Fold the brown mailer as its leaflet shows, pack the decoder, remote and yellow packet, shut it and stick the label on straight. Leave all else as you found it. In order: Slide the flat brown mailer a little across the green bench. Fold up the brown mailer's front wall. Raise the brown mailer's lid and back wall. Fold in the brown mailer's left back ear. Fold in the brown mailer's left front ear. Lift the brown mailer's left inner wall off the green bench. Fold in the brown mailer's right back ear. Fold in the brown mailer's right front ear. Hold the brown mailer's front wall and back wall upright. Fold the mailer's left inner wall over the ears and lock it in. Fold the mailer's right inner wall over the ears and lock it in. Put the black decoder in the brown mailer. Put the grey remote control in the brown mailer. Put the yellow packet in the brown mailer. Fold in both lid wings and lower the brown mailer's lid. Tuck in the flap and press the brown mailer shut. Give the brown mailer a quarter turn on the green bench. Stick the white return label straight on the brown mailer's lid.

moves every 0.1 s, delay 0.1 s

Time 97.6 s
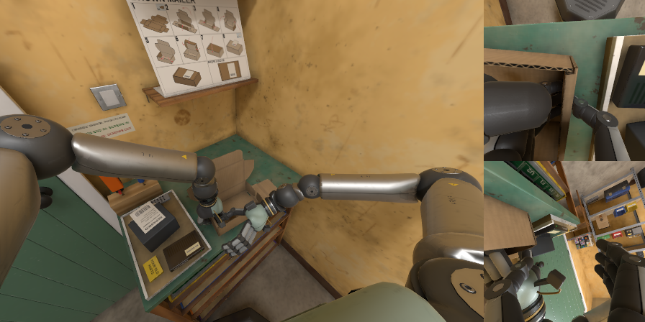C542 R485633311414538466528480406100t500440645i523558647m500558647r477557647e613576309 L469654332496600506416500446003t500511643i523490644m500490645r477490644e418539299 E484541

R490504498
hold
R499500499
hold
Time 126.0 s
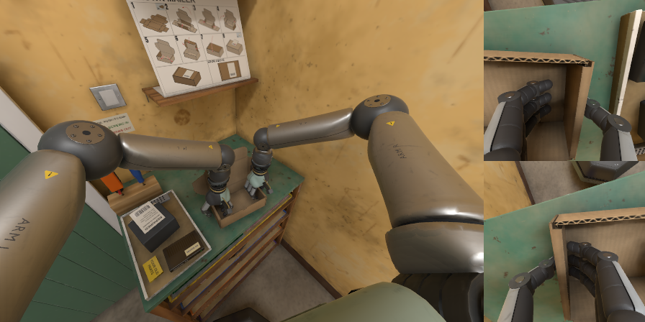C542 R516649367496600507413500451010t500486644i523513646m500513646r477514646e575542331 L473653341487599496413487453040t500530645i523473646m500472647r477472646e434542302 E484541

R499472498t500496499i500506500m500506500r500506500
R500473498t500491500i500509500m500509500r500509500
R501474500t500489501r500507501 Lm500499500
R503477501t500492501
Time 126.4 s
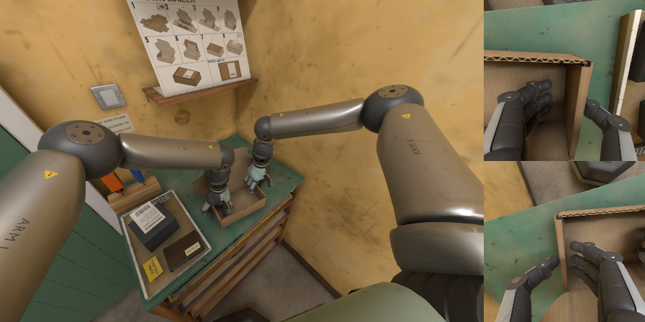C542 R516639367496600507413500450024t500479644i523521646m500521646r477521646e577536329 L473653341487599496413487453039t500530645i523472646m500473647r477472646e434543302 E484541

R509485504t500496501r500502501
R513494507t500499501e503496498
R510503505
R505508503 Li500490503
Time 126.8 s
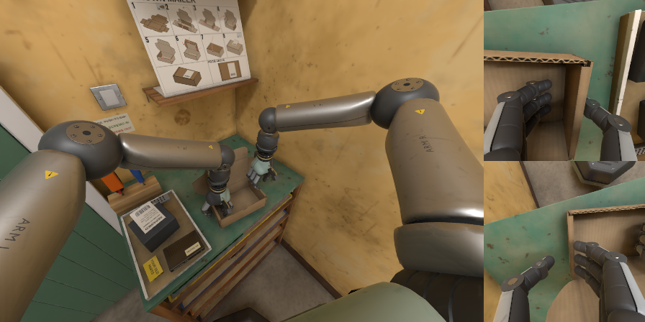C542 R520636369496600506413500450030t500475645i523522646m500523646r477522647e580534328 L473653341487599496413486453040t500530645i523472646m500472647r477472646e434543302 E484541

R502509500
R501508500i500501501
R501511500
R501513500i500502502 Li500491502
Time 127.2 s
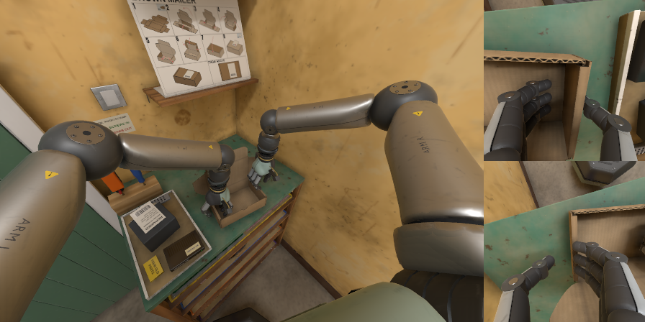C542 R520638370496600506413499450029t500475645i523521644m500522646r477522647e580536329 L473653342487599496413487453040t500530645i523471647m500472647r477472646e434543303 E484541

R502513500i500503503m500502501
Ri500504504
Ri500505504m500503502
Ri500506505 Li500492502
